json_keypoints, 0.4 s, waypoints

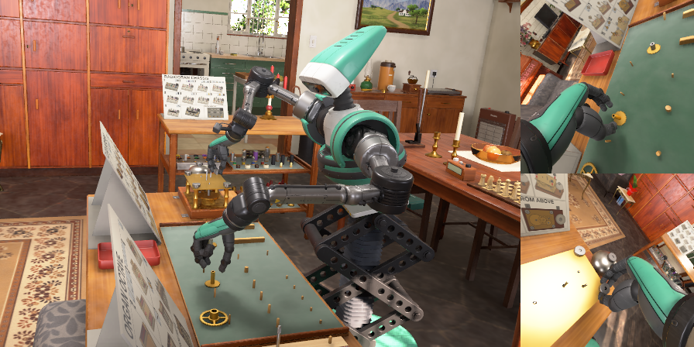R 491 -111 116, 0 1 -100, 62 -79 -1, 17, tips 15 30 124, 24 61 125, 6 62 125, -10 42 57, -22 41 52. L 528 505 63, 0 0 -100, -81 58 0, 30, tips 15 -24 124, 24 -69 125, 6 -69 125, -10 -40 66, -22 -39 60. Base. Camera 603 1579 595, -15 -95 -27, -99 13 8
{"right": {"points": [491.3, -111.4, 236.4, 479.8, -96.4, 116.5, 502.5, -125.3, 116.3], "thumb": [15.2, 29.9, 124.1], "index": [24.1, 61.2, 125.3], "middle": [6.4, 61.9, 124.8], "ring": [-9.6, 41.6, 56.6], "little": [-21.6, 41.0, 51.5]}, "left": {"points": [527.8, 504.8, 182.5, 507.4, 518.9, 62.5, 547.8, 490.1, 62.5], "thumb": [14.6, -24.4, 124.2], "index": [23.7, -69.1, 125.3], "middle": [6.2, -69.0, 124.9], "ring": [-9.6, -40.3, 66.1], "little": [-21.7, -39.3, 59.5]}, "base": [0.0, 0.0, 0.000]}

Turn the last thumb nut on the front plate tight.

{"right": {"points": [491.3, -111.3, 236.6, 492.1, -100.2, 116.6, 488.3, -121.9, 116.6], "thumb": [18.2, 45.5, 119.6], "index": [22.5, 52.5, 122.4], "middle": [6.1, 55.3, 122.0], "ring": [-10.1, 42.1, 56.0], "little": [-21.4, 41.5, 51.0]}, "left": {"points": [527.7, 504.5, 183.0, 507.2, 518.8, 63.0, 547.9, 489.8, 63.1], "thumb": [14.9, -24.7, 124.3], "index": [23.2, -69.1, 125.5], "middle": [6.2, -68.2, 124.7], "ring": [-9.6, -40.3, 65.8], "little": [-21.6, -39.3, 59.6]}, "base": [0.1, 0.0, 0.000]}
